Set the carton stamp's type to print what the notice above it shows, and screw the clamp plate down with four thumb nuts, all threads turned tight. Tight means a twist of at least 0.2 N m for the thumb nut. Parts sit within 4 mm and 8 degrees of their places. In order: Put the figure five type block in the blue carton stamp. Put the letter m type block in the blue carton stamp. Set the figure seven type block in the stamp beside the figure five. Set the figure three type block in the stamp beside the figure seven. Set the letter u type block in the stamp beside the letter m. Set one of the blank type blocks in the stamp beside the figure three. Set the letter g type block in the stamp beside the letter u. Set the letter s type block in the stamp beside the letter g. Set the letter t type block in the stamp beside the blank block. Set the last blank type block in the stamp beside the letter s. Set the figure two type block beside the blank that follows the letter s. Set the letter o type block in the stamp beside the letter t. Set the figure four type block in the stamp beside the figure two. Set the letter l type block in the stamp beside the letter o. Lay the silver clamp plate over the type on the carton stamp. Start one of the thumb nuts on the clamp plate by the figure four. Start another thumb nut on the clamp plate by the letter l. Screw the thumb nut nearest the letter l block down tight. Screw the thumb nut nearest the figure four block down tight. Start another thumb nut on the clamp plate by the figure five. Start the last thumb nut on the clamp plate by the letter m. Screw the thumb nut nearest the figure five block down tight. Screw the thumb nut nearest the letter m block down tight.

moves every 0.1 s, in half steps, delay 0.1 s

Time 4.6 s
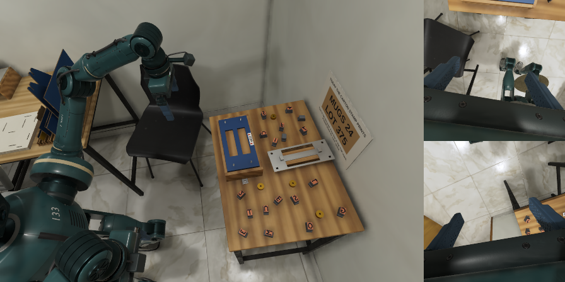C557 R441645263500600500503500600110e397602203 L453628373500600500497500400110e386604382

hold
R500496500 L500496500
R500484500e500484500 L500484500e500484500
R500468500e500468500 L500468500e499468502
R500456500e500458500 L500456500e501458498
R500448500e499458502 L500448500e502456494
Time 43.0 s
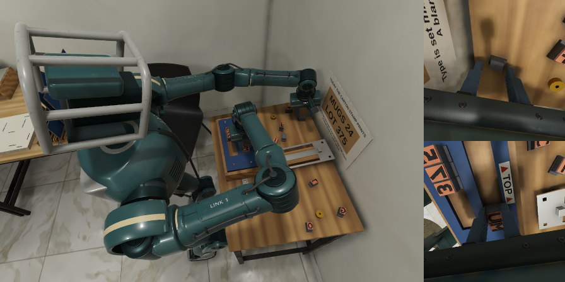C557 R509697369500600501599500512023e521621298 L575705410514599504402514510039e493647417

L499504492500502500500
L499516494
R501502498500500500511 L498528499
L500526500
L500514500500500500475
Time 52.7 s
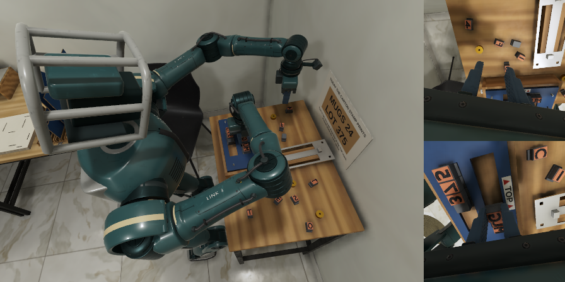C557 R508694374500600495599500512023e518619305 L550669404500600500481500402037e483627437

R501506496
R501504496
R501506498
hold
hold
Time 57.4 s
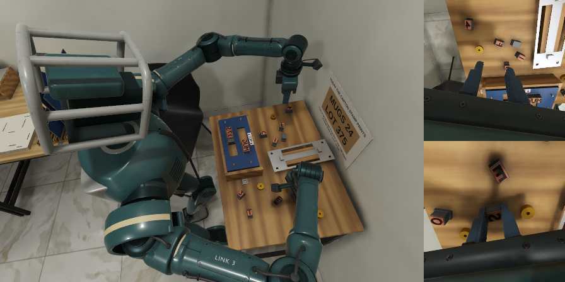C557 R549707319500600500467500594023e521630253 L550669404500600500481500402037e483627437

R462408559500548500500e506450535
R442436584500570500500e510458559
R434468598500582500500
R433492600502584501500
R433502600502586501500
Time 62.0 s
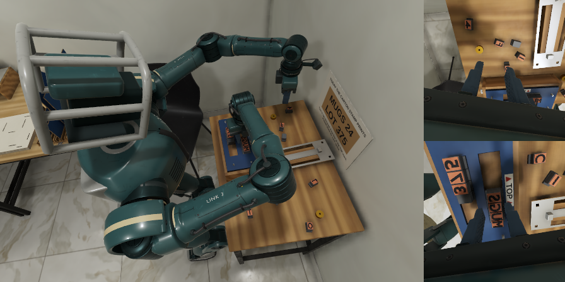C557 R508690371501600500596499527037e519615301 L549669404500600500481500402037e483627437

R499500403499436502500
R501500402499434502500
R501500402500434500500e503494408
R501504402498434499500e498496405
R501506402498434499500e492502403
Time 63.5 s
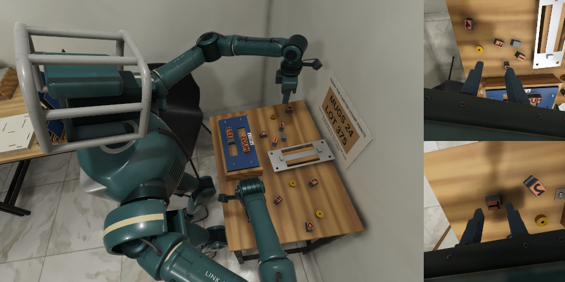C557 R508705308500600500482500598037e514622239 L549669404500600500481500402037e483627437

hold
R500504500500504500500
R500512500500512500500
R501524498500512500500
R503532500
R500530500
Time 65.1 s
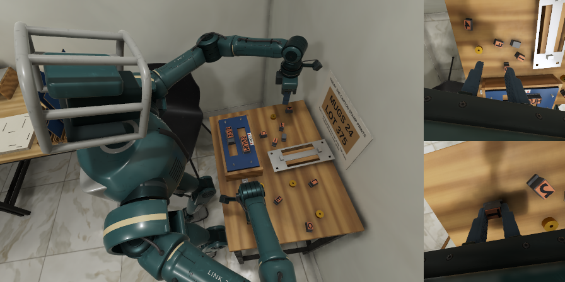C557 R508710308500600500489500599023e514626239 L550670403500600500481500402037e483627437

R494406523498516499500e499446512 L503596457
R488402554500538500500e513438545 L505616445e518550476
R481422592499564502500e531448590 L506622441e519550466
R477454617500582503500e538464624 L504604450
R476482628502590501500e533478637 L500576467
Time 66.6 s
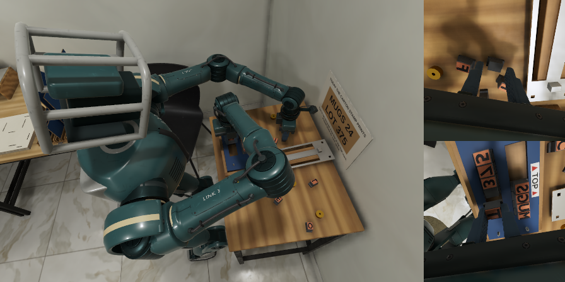C557 R495688371500600500599500513023e517611303 L551706387500600500481500402037e488644428

hold
R500506497500502500500
R500512497500504500500
R500524497
R500534500
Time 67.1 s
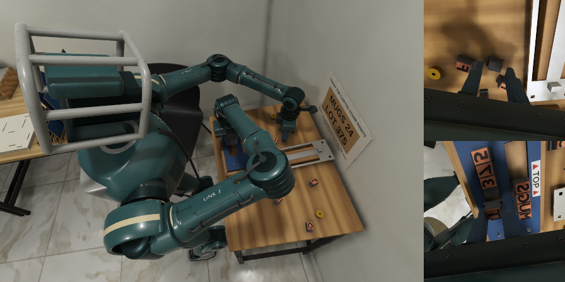C557 R495690371500600500599500511023e517611303 L551706387500600500481500402037e488644428

R500532500
R502524501
R500514503
R499506504
R499504504
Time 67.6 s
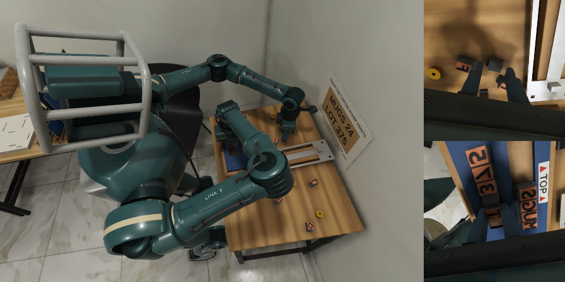C557 R495696371500600500599500511023e518615304 L551706387500600500481500402037e488644428

R499506502
R500504500
hold
hold
R500502500500500500511 L498502499
L497506498500502500500
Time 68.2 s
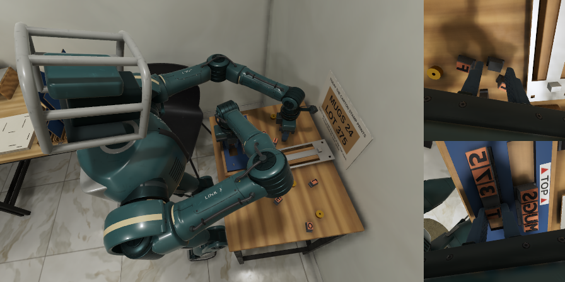C557 R495697371500600500599500511024e517615305 L551706387500600500481500402037e488644428

L496518499
R500496500 L497528500
R500478500 L500524500
R501460498500502500500 L501514498500500500477
R509464489500508500500
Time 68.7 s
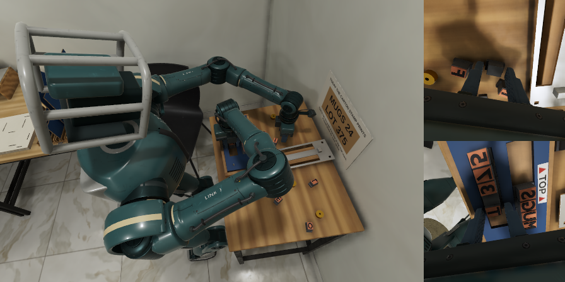C557 R495694371500600500599500511034e517615304 L551711386500600500481500402037e488646427

R521478473500518500503
R542490446500534500500
R561498421500550500500
R571500409500560500500e512484403
R573500407500562500500e505484402 L500496500
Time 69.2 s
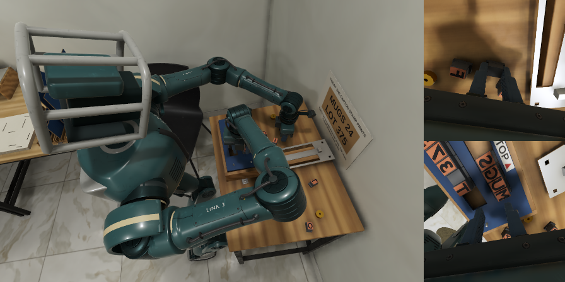C557 R506690358500600500598500480037e520610291 L551711386500600500481500402023e488646427

R573500407500562500500e499490403 L500476500
R573502407500560500500e494494407 L498448499500502500500
R573510407500560500500 L486416499500512500500
R573518407499560502500 L468400498500526500500
R573528407499562502500 L435412495500552500500
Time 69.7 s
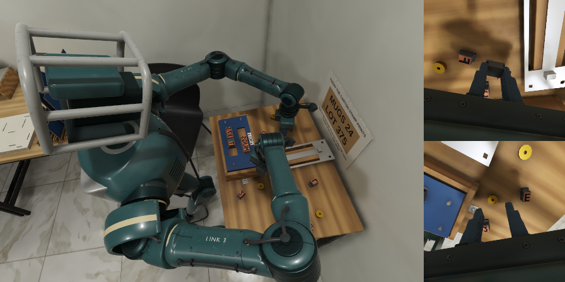C557 R526691332500600501571500429037e520608265 L548697386501600500474500403023e487642430

R573532407498562499500 L405440492500578503500e464470553
R573534407498560499500 L391470491500590503500e459480552
R571534409500560500500 L388494491500592503500
R571536409500560500500 L385504491500592503500
R569532414498556499500 L392504492499588502500
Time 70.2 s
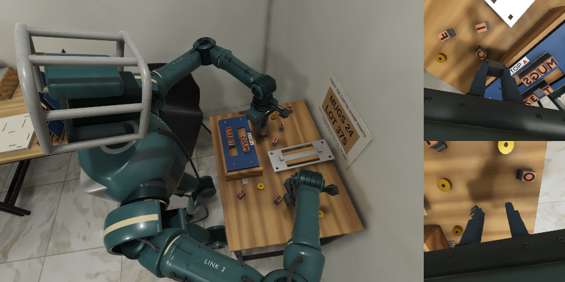C557 R546700307499600500519501402037e516614246 L522686384501600500415501447023e477635443

R549524437498542499500e492530474 L421504494499566502500
R528516464500524500500 L452504496500540503500
R514508483500510500500 L478504496500518503500
hold
hold
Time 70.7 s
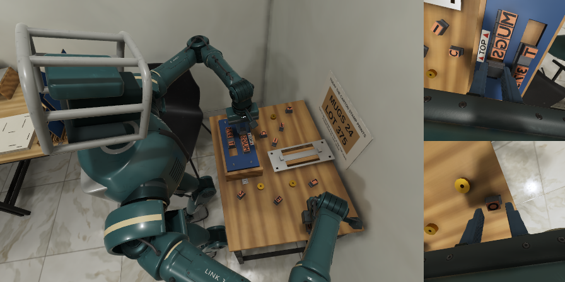C557 R556705294499600500492500400037e514620240 L507687383500600500401500487023e471636449

hold
L500500500
hold
R500500503
hold
R499500502
hold
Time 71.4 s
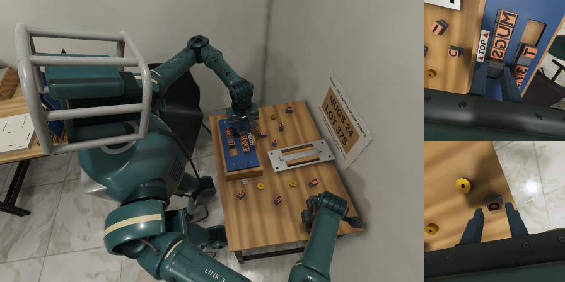C557 R555705295499600500492500400037e514620240 L507687383500600500401500487023e471636449

hold
L500504500500502500500
L500510500500504500500
L500524500
L500534500
L500532500
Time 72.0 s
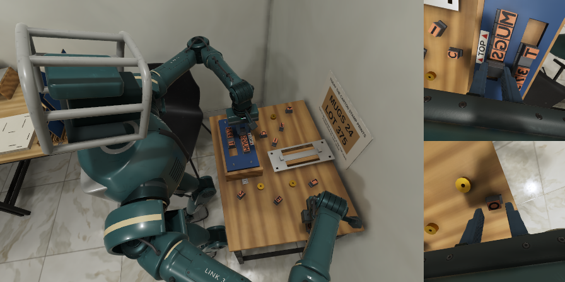C557 R555705295500600500492500400037e514620240 L507690383500600500401500489023e471637449

L500524500
L500514497
L501508496
L500506497
L500506500
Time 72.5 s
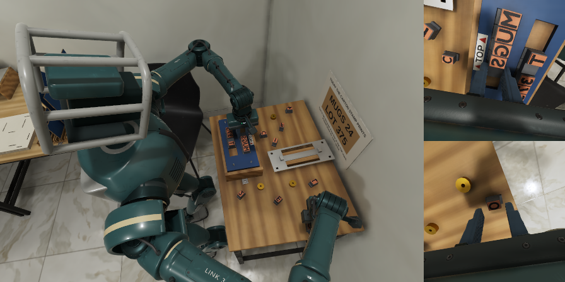C557 R555705295500600500492500400037e514620240 L507695383500600500401500489023e471640449

hold
hold
L500504500500500500511
hold
hold
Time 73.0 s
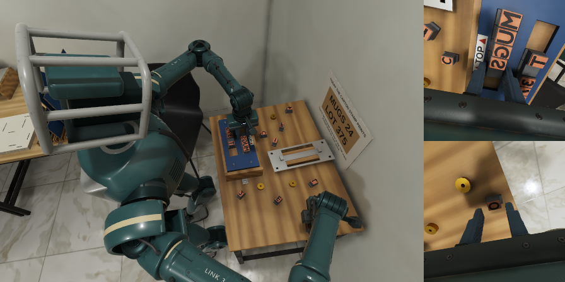C557 R555705295500600500492500400037e514620240 L507696382500600500401500489033e471640449

hold
L500496500
L500478500e503480500
L500460497e504476498
L498464486500496500500e512482491
L496480466500490500503
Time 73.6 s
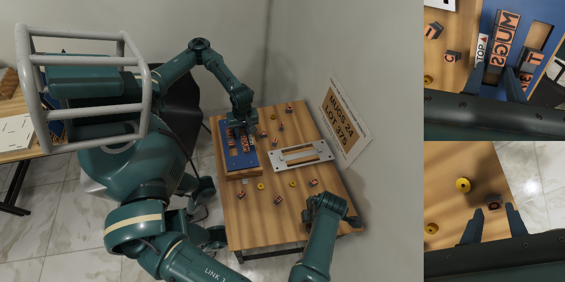C557 R555705295499600500492500400037e514619240 L507692382500600500401500488034e471638449

L494490432500478500500
L491494401500468500500
L487500386500464500500
L489502385500462500500
L489500385500462500500
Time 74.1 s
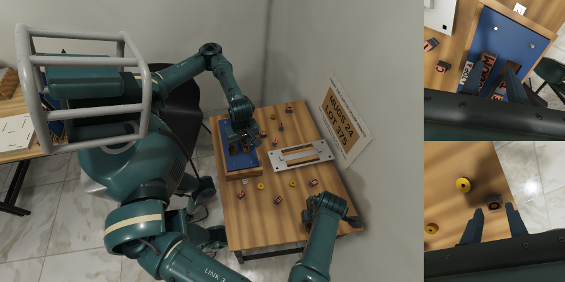C557 R555705295500600500492500400037e514620240 L505689362500600500406500467037e484638435

L489500385500462500500e551498395
L487506386498462499500
L488516395498466499500
L490546421497476500500
L494572455497484500500
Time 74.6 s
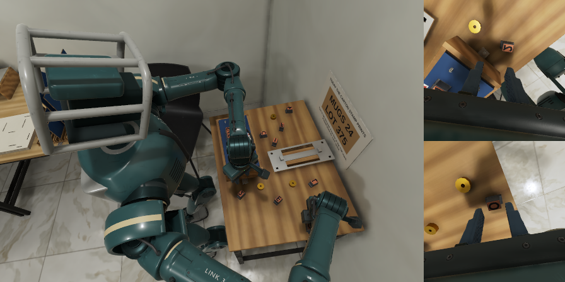C557 R555705295500600500492500400037e514620240 L501690331500600501423501437037e497639406

L499566482
L501546496500498500500
L500522500
hold
hold
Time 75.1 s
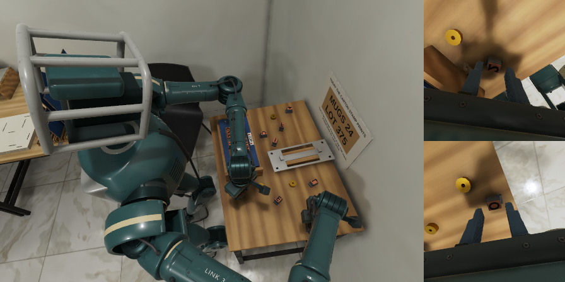C557 R555705295500600500492500400037e514620240 L501704325500600500428500431037e497647400

L500508500500502500500
L500518500500504500500
L500528500
L502532501
L500524503
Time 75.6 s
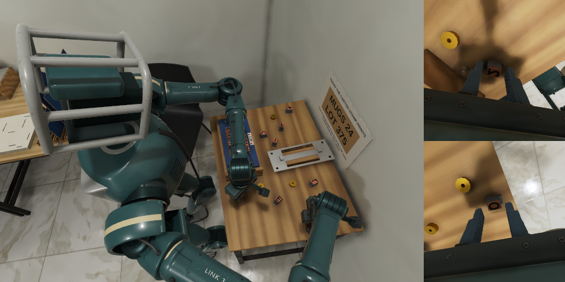C557 R555705295500600500492500400037e514620240 L501709325500600500426500432037e497649400

L499512502500500500477
L498506499
hold
hold
hold
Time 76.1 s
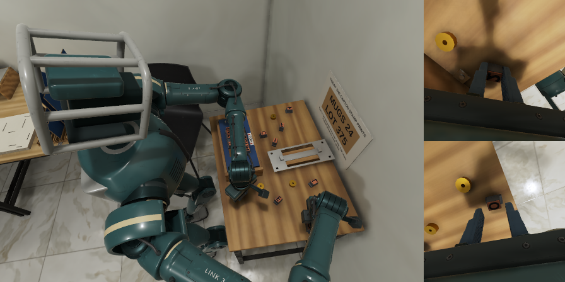C557 R555705295500600500492500400037e514620240 L501712325500600500426500432023e496651400

hold
L500494500
L500474500
L500448500e507464501
L502416501500498500500e509448505
L501396506500492500500e507448511
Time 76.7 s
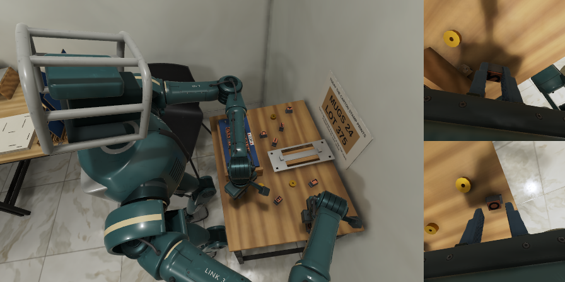C557 R555705295500600500492500400037e514620240 L501703325500600500426500432023e497647400

L502410527500470500500
L505436549500444500500
L507466569500422500500
L508490577502410501500
L507500579502406501500
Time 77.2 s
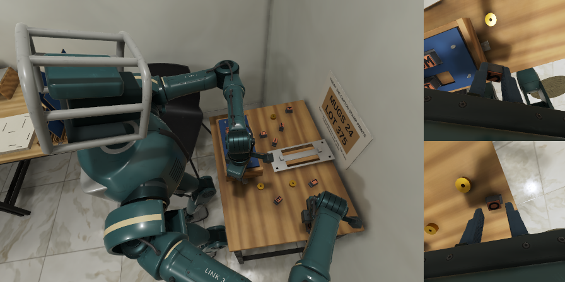C557 R555705295499600500492500400037e514620240 L502685337501600500466500406023e496638410

L507502582502404501500
L507502582500404500500e464496576
L507500582500406500500e460498570
L507500582500406500500e457502565
L507502582502404501500e454504563
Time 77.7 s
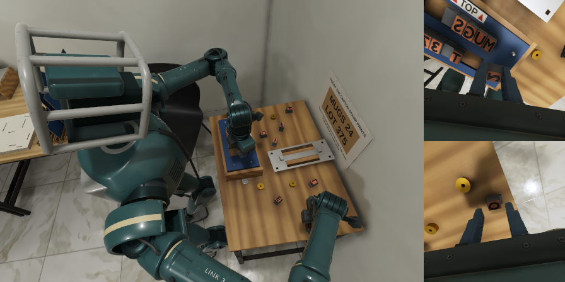C557 R555705295500600500492500400037e514620240 L504686359500600500552500415023e487639430

L507504582502404501500e450502560
L506506581500406500500e446498559
L507506579500408500500
L508504575500412500500
L504502554502436501500
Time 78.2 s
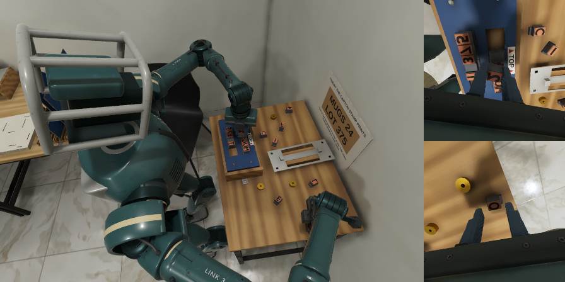C557 R555705295500600500492500400037e514620240 L506687381500600500599500487023e473639447

L503502532503462500500
L502502514501482498500
hold
L500500500
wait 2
L499504502500502500500
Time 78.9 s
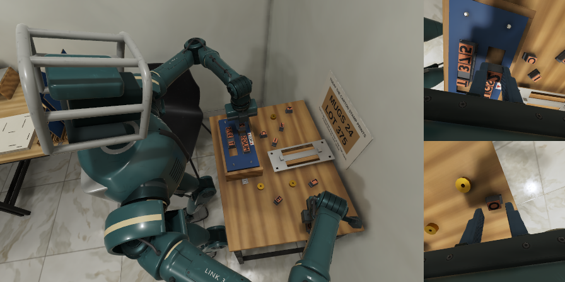C557 R555705295500600500492500400037e514620240 L506687388500600500599500513023e467639452

L499510502
L499524502500502500500
L499534502
L499532502
L500524500
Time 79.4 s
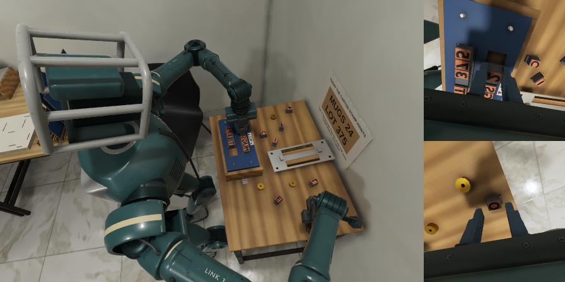C557 R555705295500600500492500400037e514620240 L506693388500600500599500512023e466642452

L500514497
L501508496
L501506496
L501506498
hold
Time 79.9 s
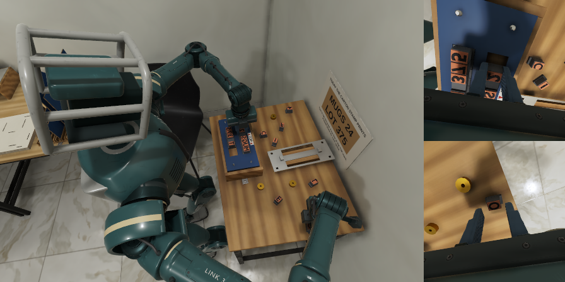C557 R555705295500600500492500400037e514620240 L506696387500600500599500512023e466644451

L500502500
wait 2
R500510500 L500502500500500500511
R500520500
R502528501
R502532501 L500500500
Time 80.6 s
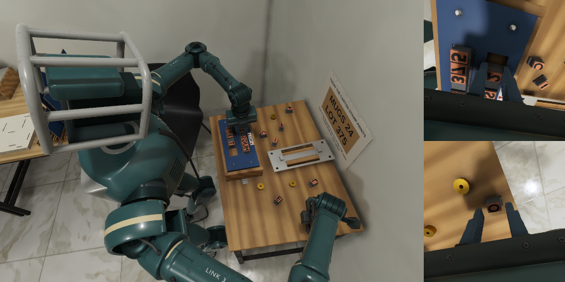C557 R555708295500600500492500400037e514621240 L506696387500600500599500512023e466644451

R499526502 L500490500
R499514502501500498477 L500476500
L500466500500502500500
L505466504500510500503
L523478513500536500500
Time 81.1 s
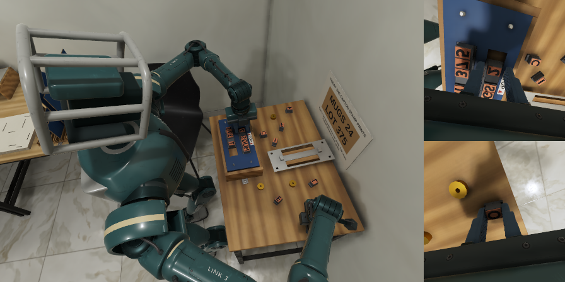C557 R555713295500600501492501400024e515624241 L506691387500600500600500510037e467642451

L540492526502564501500
L553500533502586501500e504490498
R500496500 L562500538500602500500e509484495
R500476500 L565500540500608500500
R499448502 L566500542500610500500
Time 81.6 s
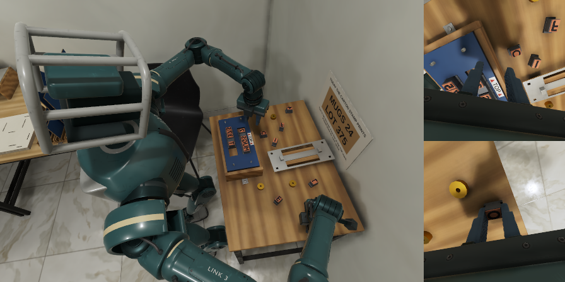C557 R555712295500600500492500400023e515623241 L519689395500600500581500442037e468639451

R490414513500492500500 L566500542500610500500
R475398529499480502500 L565502540500610500500
R451410556499458502500e497454513 L564510542500610500500
R430436583500440500500e507458533 L564520542498610499500
R423468595498432499500 L562528541498606499500
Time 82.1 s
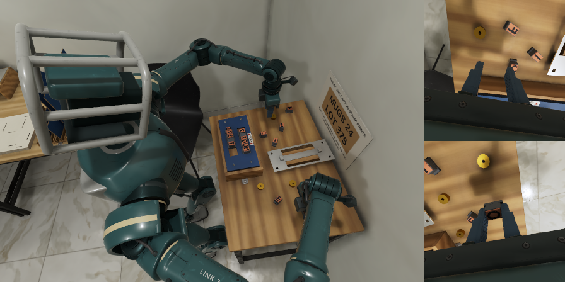C557 R548689304500600500515500401023e513614240 L537690407499600500492500400037e473638447

R421492598499432502500 L563532539501604498500
R421502598500432503500 L562534538501604498500e530504468
R421504595502432501500 L562534538501604498500e535504461
R422502594501434498500 L559532538501602498500e537508455
R423502592500436500500 L559532536500598500500e537508445
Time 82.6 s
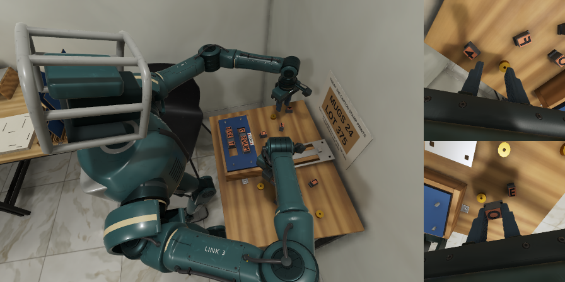C557 R526687331500600500572500431023e519609257 L554699417500600500413500451037e481640439

R423502595502434501500 L548526530501580498500
R421502598502432501500 L531518519501554498500
R418502598500430500500 L515510509501530498500
R419502597500430500500
R434500581502444501500 L502502501
